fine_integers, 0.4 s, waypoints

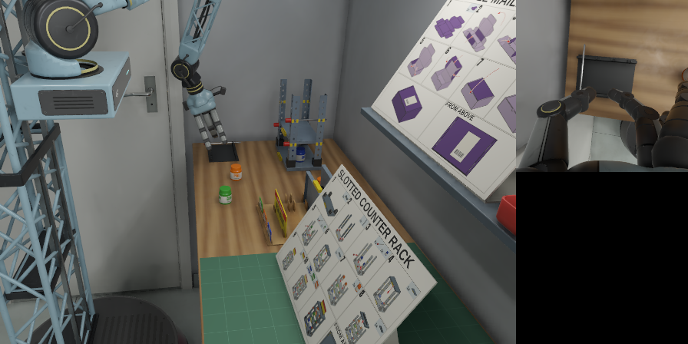R 427 472 901, 35 13 -93, 6 -99 -12, 20, tips 0 -23 176, 30 124 157, 0 21 178, -30 122 159. Base. Camera 348 -1068 1509, 15 88 -45, 99 -15 3
42667,47227,90115,-29671,-622,-5353,2023,0,-2273,17558,3034,12437,15708,0,2079,17811,-3034,12206,15939,0,0,0

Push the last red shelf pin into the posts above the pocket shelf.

36302,52269,87136,-30546,-247,-2405,1973,0,-2279,17551,3034,12427,15765,0,2049,17821,-3034,12393,15735,43,3,7
